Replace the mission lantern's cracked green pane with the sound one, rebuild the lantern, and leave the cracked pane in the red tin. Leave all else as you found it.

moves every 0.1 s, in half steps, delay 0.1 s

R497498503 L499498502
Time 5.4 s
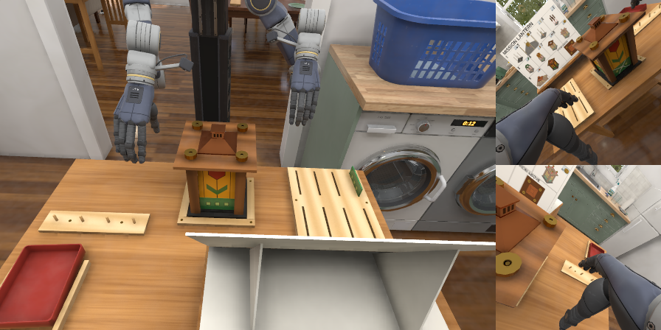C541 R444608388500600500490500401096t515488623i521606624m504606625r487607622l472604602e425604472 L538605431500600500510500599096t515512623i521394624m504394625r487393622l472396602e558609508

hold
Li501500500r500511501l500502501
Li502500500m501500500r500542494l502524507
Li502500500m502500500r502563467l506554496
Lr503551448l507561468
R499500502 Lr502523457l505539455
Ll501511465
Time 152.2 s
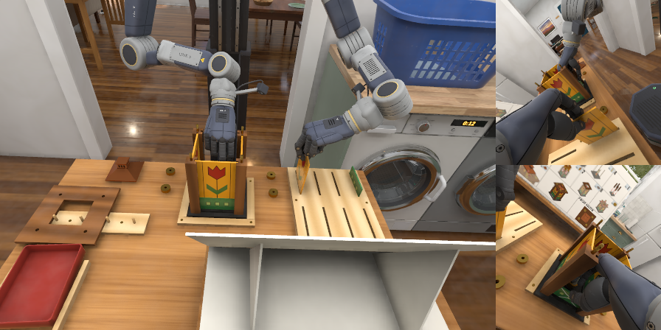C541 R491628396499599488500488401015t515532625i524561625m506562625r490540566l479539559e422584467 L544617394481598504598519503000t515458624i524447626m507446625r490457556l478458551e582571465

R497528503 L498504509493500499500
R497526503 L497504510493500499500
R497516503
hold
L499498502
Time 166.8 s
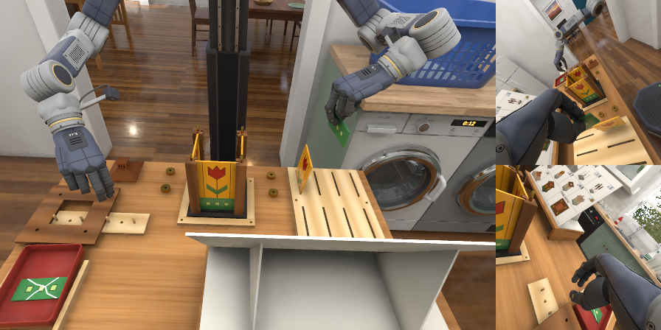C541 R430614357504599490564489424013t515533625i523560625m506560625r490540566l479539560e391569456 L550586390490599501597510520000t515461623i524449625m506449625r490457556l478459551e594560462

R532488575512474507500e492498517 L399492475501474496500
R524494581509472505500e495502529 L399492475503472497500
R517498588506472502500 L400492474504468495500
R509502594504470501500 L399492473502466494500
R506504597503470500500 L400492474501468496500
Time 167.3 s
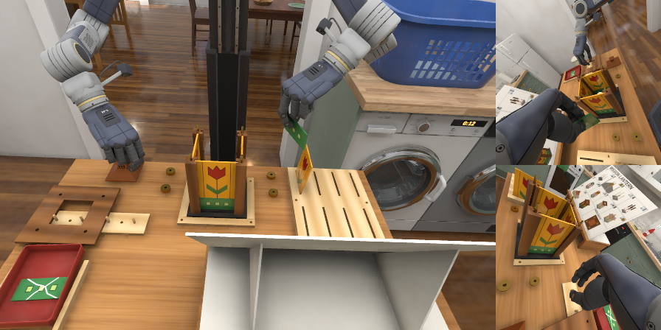C541 R437612380500600499581499442012t515533625i523560625m506560625r490540566l479539560e390571468 L522584382494600502589504546000t515461623i524449625m506449625r490457556l478459551e587562449

R505504596501470498500e500504564 L411494480503468497500
R503504589501472498500 L422494489501466498500
R502504571500478500500 L441496504498464499500
R503502551500484500500 L459498516497464500500
R501500527503490500500 L468500523497464503500
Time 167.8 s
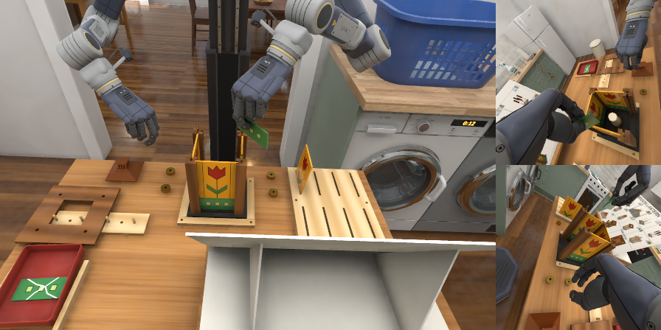C541 R438613402500600498593500463012t515533625i523560625m506560625r490540566l479539560e391571483 L500583379496600502569502572000t515461623i524449625m506449625r490457556l478459551e578564439

R501500508 L473500527496464505500
L475500528495464503500e474522510
L476500530496466502500
L473498530497466503500
L473498530497464503500
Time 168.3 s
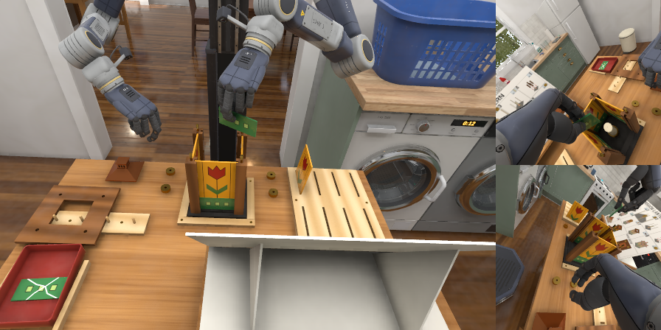C541 R438614404500600500594500466012t515533625i523560625m506560625r490540566l479539560e390571483 L492583386493600496541506591000t515461623i524449625m506449625r490457556l478459551e569571441

L476500530496464502500
L475500528495466503500
L475500528496466505500
L477502528497468503500
L485514519499478502500
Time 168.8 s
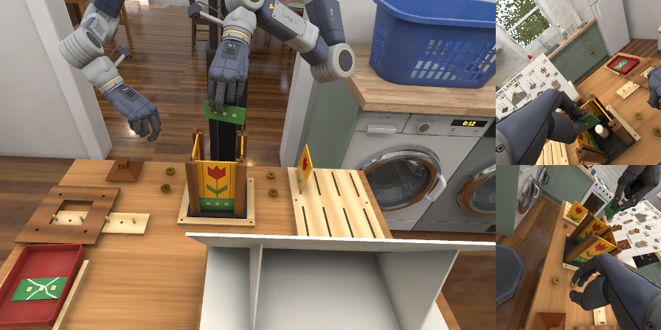C541 R438614404500600500594500466012t515533625i523560625m506560625r490540566l479539560e390571483 L485583394491599490508510599000t515461623i524449625m506449625r490457556l478459551e557575440

L491526511500488500500e491506508
L497532507500494500500e503506515
L502534504e506508521
L503522503
R502498504
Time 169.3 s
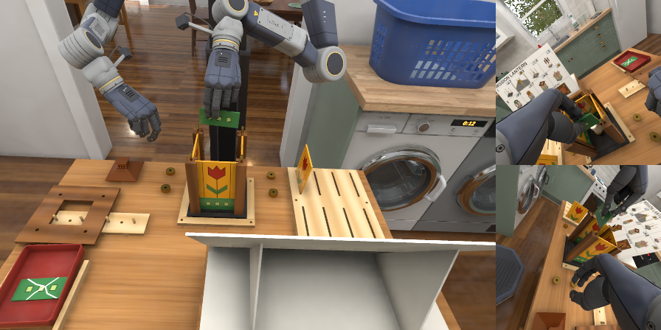C541 R438614404500600500594500466012t515533625i523560625m506560625r490540566l479539560e390571483 L483591396491599489499511599000t515461623i524449625m506449625r490457556l478459551e556577444

hold
L500498503
hold
hold
L503500503
L504500501t508455470i492526484
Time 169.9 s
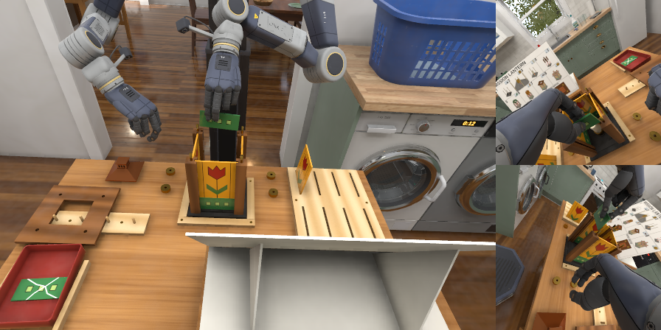C541 R438614404500600500594500466012t515533625i523560625m506560625r490540566l479539560e390571483 L483591396491599489500511599000t515461623i524449625m506449625r490457556l478459551e557577445

hold
hold
hold
L500504503497500497500
L500508503497500495500
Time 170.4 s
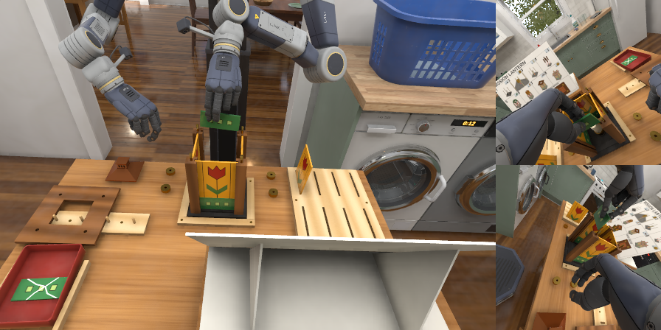C541 R438614404500600500594500466012t515533625i523560625m506560625r490540566l479539560e390571483 L483592395492599488500512599000t515461623i524449625m506449625r490457556l478459551e557577445

L502506501
L502504501
L502504501
L502504501
L503504503
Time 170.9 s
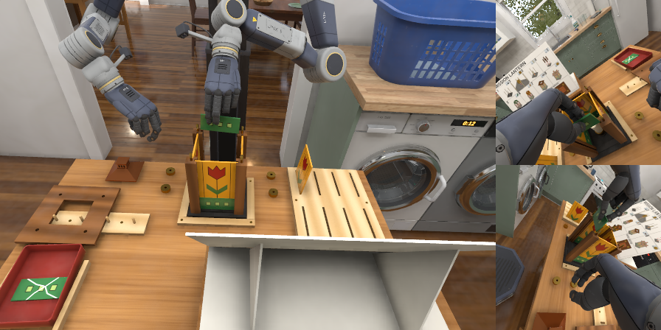C541 R438614404500600500594500466012t515533625i523560625m506560625r490540566l479539560e390571483 L483593395494599488500512599000t515461623i524449625m506449625r490457556l478459551e557578445

hold
L503502503500500497500
L500504503499500494500
L499506502499500494500
L496506502499500494500
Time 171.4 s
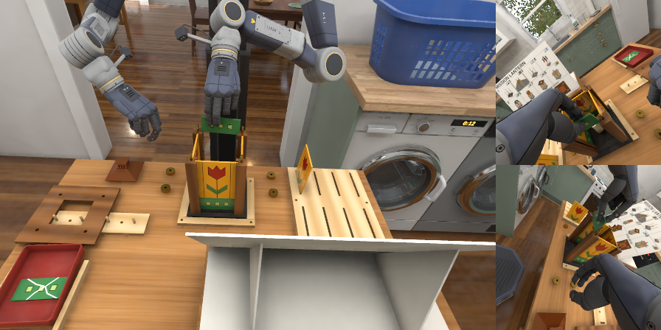C541 R438614404500600500594500466012t515533625i523560625m506560625r490540566l479539560e390571483 L483595395497599488500512599000t515461623i524449625m506449625r490457556l478459551e556577445

hold
hold
hold
L503514503
L502530501
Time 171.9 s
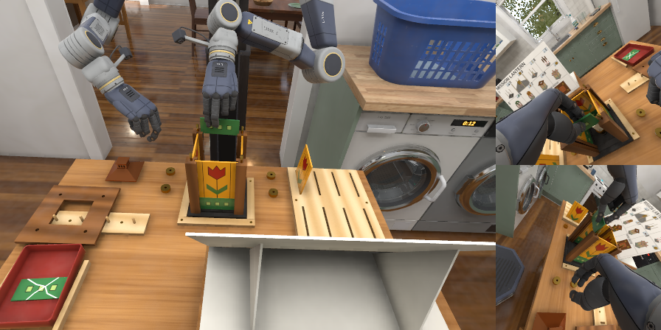C541 R438614404500600500594500466012t515533625i523560625m506560625r490540566l479539560e390571483 L483597395498599488500512599000t515461623i524449625m506449625r490457556l478459551e556578445

L502542501
L502552501e511504519
L500562503500500500500e512502517
L502566501
L502566501
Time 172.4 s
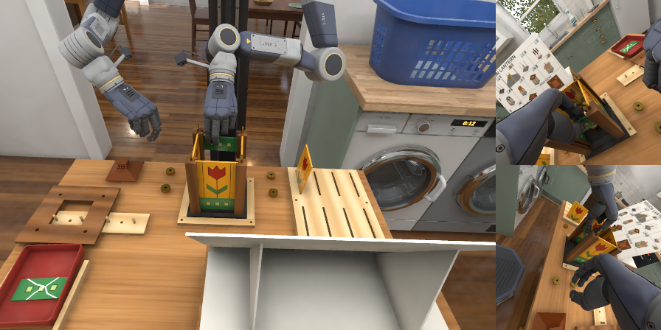C541 R438613404500600500594500466012t515533625i523560625m506560625r490540566l479539560e390571483 L483612395499599488500512599000t515461623i524449625m506449625r490457556l478459551e558579451

L502566501
L500566503
L500564503
L502552501e501500498
L502538501
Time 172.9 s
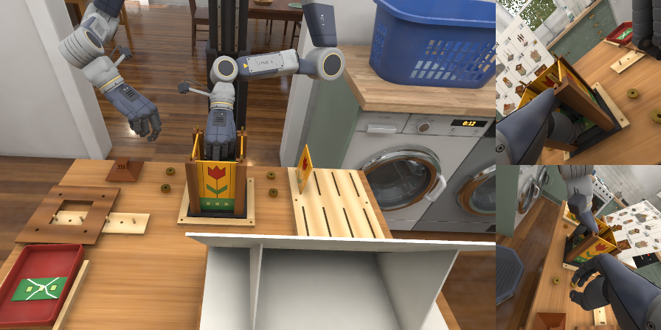C541 R438614405500600500594500466012t515533625i523560625m506560625r490540566l479539560e390571483 L483630395499599488500512599000t515461623i524449625m506449625r490457556l478459551e559580453

L502528501
L503522503t505464481i494520490m498518489
Lt501487495i498507497m499507497
L502502501t500501500i500499500m500499500
Lt500502500i500498500m500498500
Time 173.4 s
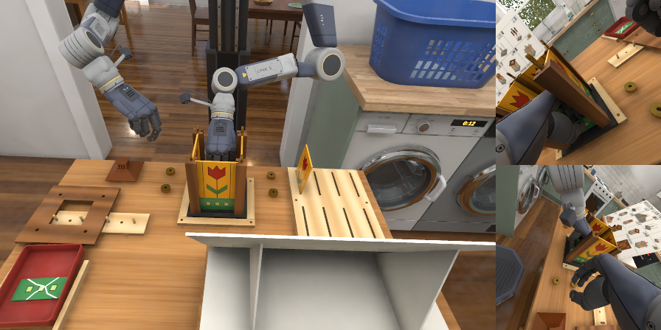C541 R438613405500600500594500466012t515533625i523560625m506560625r490540566l479539560e390571483 L483635395499599488500512599000t514463624i524449626m506448625r490457556l478459551e559580454

Lt500502500i500497500m500497500
Lt500503500i500496500m500496500
Lt501505500i500492500m500492500r500500503l500500503
Lm500494500r500501504l500501503
Lt500501501i500496500r500502507l501502506
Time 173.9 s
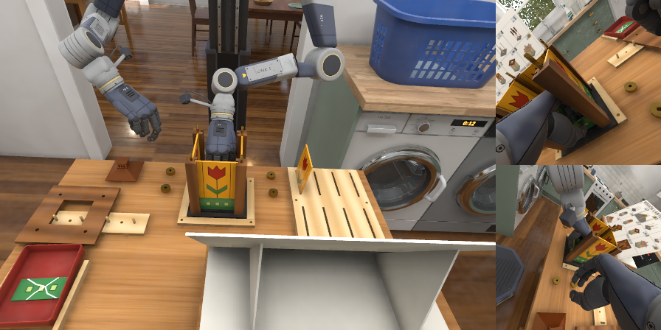C541 R438614404500600500594500466012t515533625i523560625m506560625r490540566l479539560e390571483 L483635395499599488500512599013t515468624i524440625m506440625r490458559l478459553e559580454

Lr500501504l500501504
Lr500499503l500500503
Lt500499500r500500502l500500502
Lr500500502
hold
Lr500501501l501500501
L500494503r500501501
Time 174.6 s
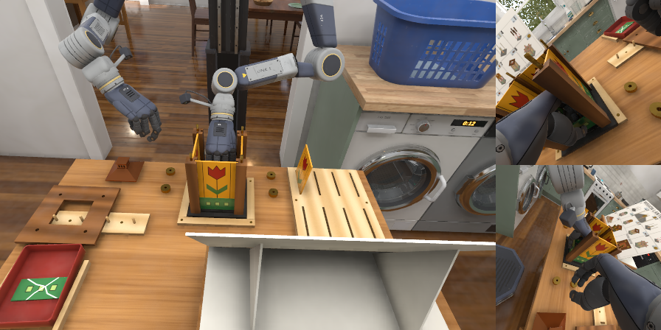C541 R438614404500600500594500466012t515533625i523560625m506560625r490540566l479539560e390571483 L483635395499599488500512599013t515467625i524439626m506439625r490459565l478461558e559580454

L500474503
L502450501r500500501l500500501
L502424501
L502406501e498496486
L502398501e494494479
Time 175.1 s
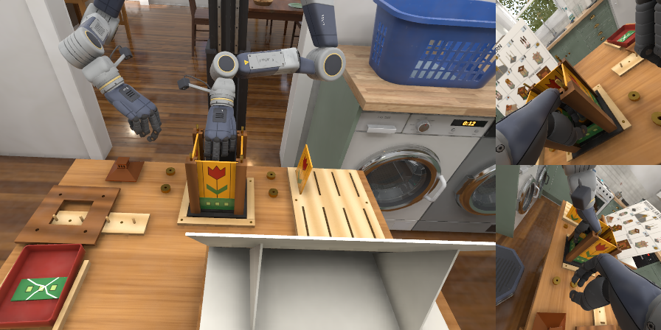C541 R438614405500600500594500466012t515533625i523560625m506560625r490540566l479539560e390571483 L483619395498599488500512599013t515467625i524439626m506439625r490460566l478461560e559579452

L502396504e487494474
L502396504e480492464
L502400501501502498500e481486454
L507420495501510498500e494484459
L514444488501518498500e514484473
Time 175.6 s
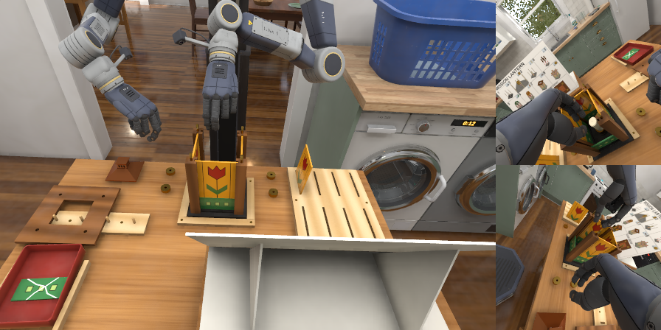C541 R438614404500600500594500466012t515533625i523560625m506560625r490540566l479539560e390571483 L483592395499599488504512599013t515467625i524439626m506439625r490459566l478461560e556576443

L523470480503526500500e533486491
L527488476503532500500
L530498475504534498500
L531498474504536498500
L529498474503536500500
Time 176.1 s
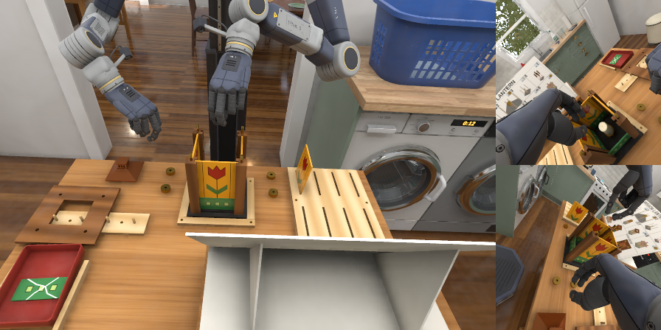C541 R438613405500600500594500466012t515533625i523560625m506560625r490540566l479539560e390571483 L490588388498600492533508594013t515467625i524439626m506439625r490459566l478461560e567572443

L529498474503536500500
L530498475504536498500
L530496475506534499500
L529496474506534499500e542462483
L530498475503536500500t500503500i500496500m500496500
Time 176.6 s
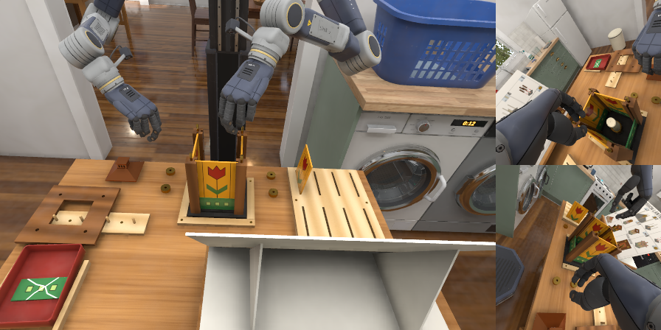C541 R438613404500600500594500466012t515533625i523560625m506560625r490540566l479539560e390571483 L498588380497600498563504577013t515467625i524439626m506439625r490459566l478461560e579564440

L538500484502536501500t500504500
L545502498500536503500
L557504515499536504500
L566508527498534506500
L570510534497534507500
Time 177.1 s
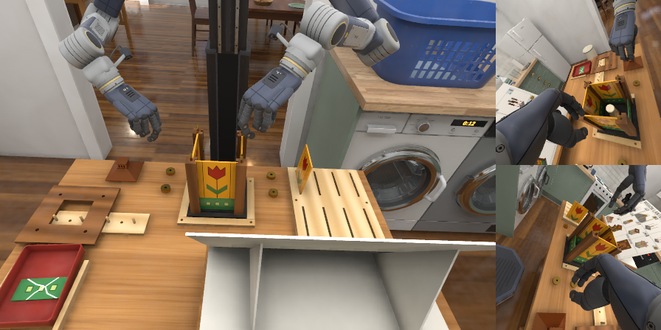C541 R438614404500600500594500466012t515533625i523560625m506560625r490540566l479539560e390571483 L512589381494600499585506552021t515471625i524435626m506435625r490459566l478461560e589560448

L571510536497536507500
L574510536497536507500
L572512535497536507500e519492541
L572512535497536507500
L570514534498534506500
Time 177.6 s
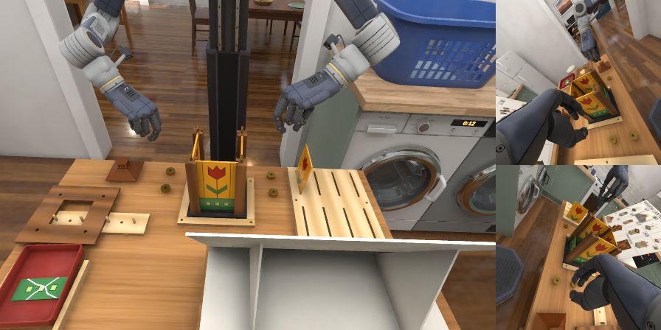C541 R438613404500600500594500466012t515533625i523560625m506560625r490540566l479539560e390571483 L532592390485599498597515520021t515471625i524435626m506435625r490459566l478461560e594560462

L560526530498530506500
L548540526497526503500
L532560518499518502500
L518572509500510500500e490512502
L506566505e490510500
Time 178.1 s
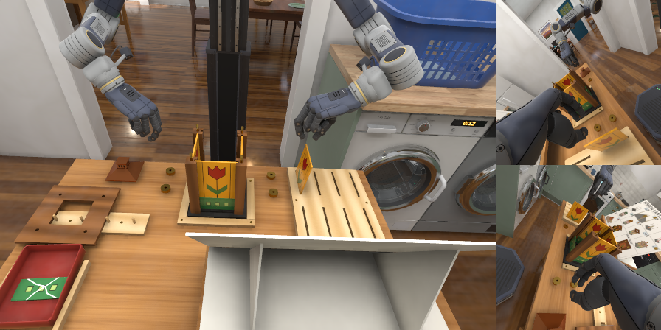C541 R438613405500600500594500466012t515533625i523560625m506560625r490540566l479539560e390571483 L543605395481598499598519500021t515471625i524435626m506435625r490459566l478461560e593562467

L500548503
L500526503
hold
hold
hold
hold
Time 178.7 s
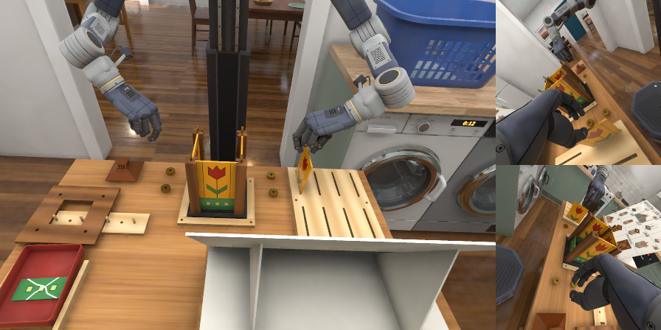C541 R438613404500600500594500466012t515533625i523560625m506560625r490540566l479539560e390571483 L544612395481598500598519500021t515471625i524435626m506435625r490459566l478461560e591564467

hold
L497498500
hold
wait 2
L505508504499500507500
L512518504500500513500
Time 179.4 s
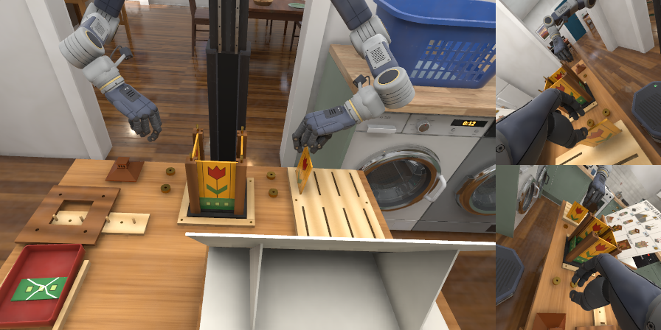C541 R438613404500600500594500466012t515533625i523560625m506560625r490540566l479539560e390571483 L544613395479598500598521500021t515471625i524435626m506435625r490459566l478461560e591564467

L513524503500500513500
L510528503501500511500
L506530502
L502526501
L499514502
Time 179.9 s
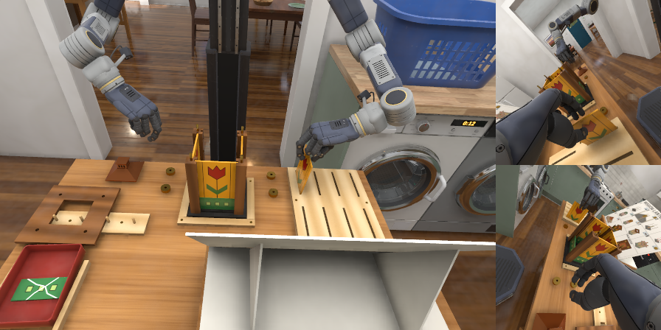C541 R438613404500600500594500466012t515533625i523560625m506560625r490540566l479539560e390571483 L546620396471596500596529500021t515471625i524435626m506435625r490459566l478461560e588566466

hold
L500500503
Lt500494500i500505500m500505500
Lt500493500i500506500
L499498502499500502500t500493500i500506500m500505500
Lt500494500i500506500m500506500
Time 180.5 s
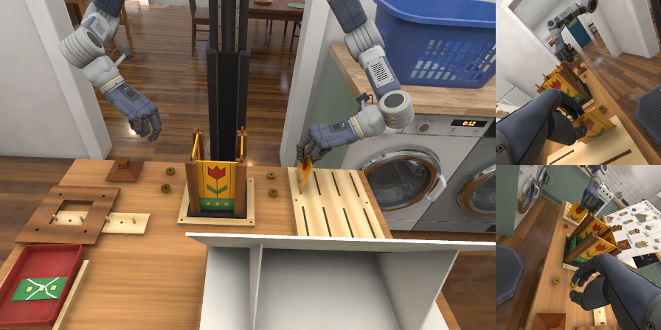C541 R438613404500600500594500466012t515533625i523560625m506560625r490540566l479539560e390571483 L546621396471596500596529500010t515465625i524441626m506440626r490459566l478461560e588567466

Lt500495500i500506500m500505500
Lt500495500i500506500m500506500
Lt500498500i499506500m500506500
Lt502479492i497510496m499509495r500500499l501500499
Lt506461478i495518490m499516489r500500497l501500497
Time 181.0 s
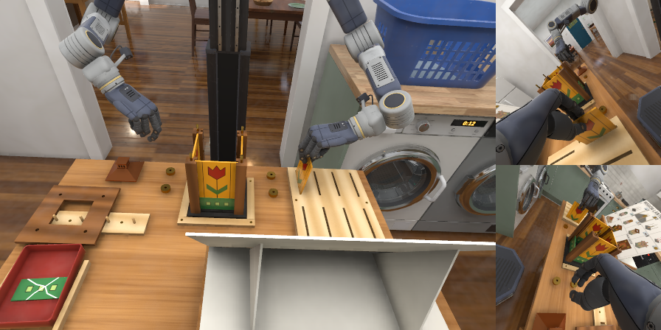C541 R438613405500600500594500466012t515533625i523560625m506560625r490540566l479539560e390571483 L546621396471596500596529500000t515462625i524447626m506447626r490459566l478461560e588567467

Lt509449464i494524485m498522484
Lt509452465i494525485m499523484r500500497l501500497
Lt509453467i494527485m500524484r500500497l501500498
L500488503l500500498
L500478503t508454467r500500497l500500498
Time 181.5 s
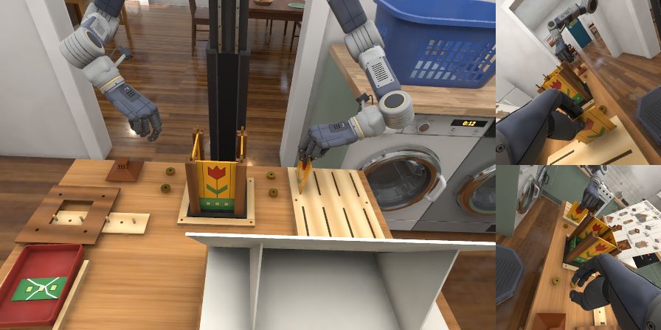C541 R438613404500600500594500466012t515533625i523560625m506560625r490540566l479539560e390571483 L546620396471596500596529500000t515458624i524446626m506446625r490460561l479460555e588567467

L502468501e513488500
L500460503r500499497l500499498e516488500
L500460503e513490500
L499462502
L499476502r500499498l500499498
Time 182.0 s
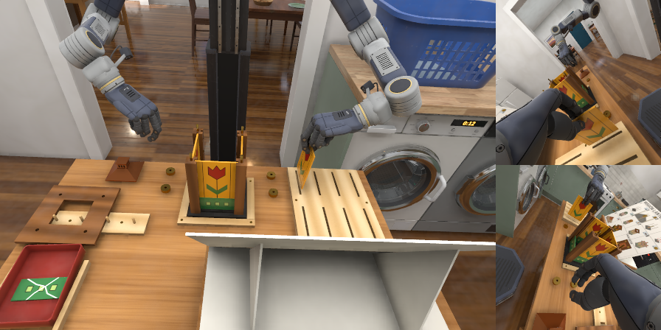C541 R438613404500600500594500466012t515533625i523560625m506560625r490540566l479539560e390571483 L546610396471596500596529500000t515458624i524446626m506446625r490459558l478459553e591564467

hold
hold
Lt508454468r500499499
hold
hold
L497500503
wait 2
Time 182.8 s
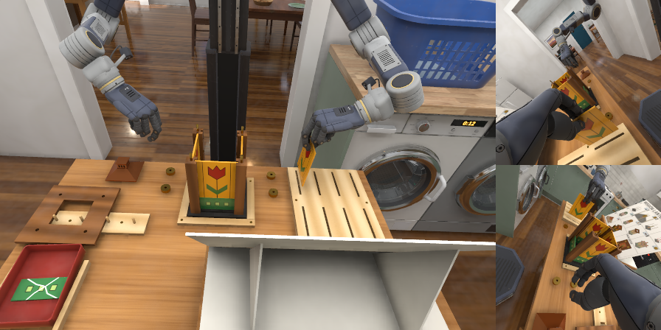C541 R438613404500600500594500466012t515533625i523560625m506560625r490540566l479539560e390571483 L546610396471596500596529500000t515458624i524446626m506446625r490458556l478459551e591564468

hold
L497472503500496500500
L496444502499490502500
L495420503500486503500
L492402504500484503500e516484515
